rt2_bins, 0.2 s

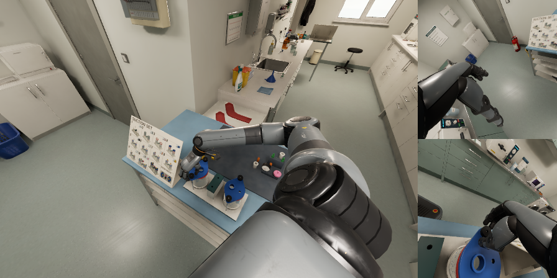R 483 -230 168, 0 -1 -100, 10 100 -1, 32, tips 17 23 124, 26 71 125, 6 71 125, -13 40 66. L 371 482 601, 0 0 -100, -100 0 0, 96, tips 17 13 122, 29 -106 123, 6 -107 125, -18 -107 121. Base. Head -38 45. Camera 114 -50 824, 56 -44 -71, -62 -79 0

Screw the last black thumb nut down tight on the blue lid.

0 128 128 128 129 127 124 202 128 130 128 128 126 128 128 126 128 128 128 128 128 128 128 128 128 128 0 128 128 128 128 128 128 128 128 128 128 128 128 128 128 128 128 128
